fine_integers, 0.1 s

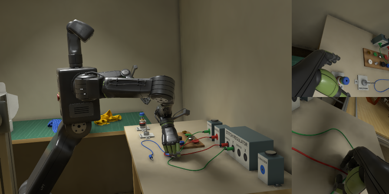R 411 -277 4, 20 -6 -98, -33 -94 -1, 8, tips 18 31 106, 18 63 108, 7 43 74, -10 40 66, -22 39 59. L 444 366 193, -24 -83 -51, -88 -3 47, 96, tips 15 12 123, 21 -106 124, 4 -106 125, -13 -107 122, -28 -104 102. Base. Camera -111 -1498 471, 30 94 -14, 95 -31 -5
41109,-27715,426,30520,-5260,3258,758,1755,3087,10614,1762,6346,10801,661,4346,7416,-999,3987,6635,-2162,3948,5945,44378,36636,19313,17109,-12715,4309,9600,1505,1198,12309,2110,-10566,12424,398,-10619,12530,-1254,-10690,12154,-2814,-10437,10222,0,0,0

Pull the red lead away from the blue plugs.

41140,-27717,175,30519,-5263,3279,797,1753,3096,10612,1747,6378,10786,658,4330,7400,-1003,3979,6636,-2123,3919,5869,44388,36660,19299,17111,-12708,4301,9600,1500,1195,12310,2112,-10564,12425,398,-10617,12530,-1257,-10691,12154,-2817,-10435,10223,6,1,2
